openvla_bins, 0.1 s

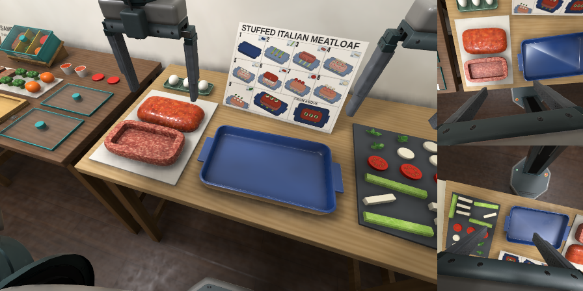R 310 -56 366, 0 65 76, -97 -19 16, 128. L -119 -121 446, 0 65 76, 97 19 -16, 128. Base. Head 14 49. Camera 544, 0 -65 -76

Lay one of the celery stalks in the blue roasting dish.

128 128 128 128 128 128 255 128 128 128 128 128 128 255 128 153 128 128 128
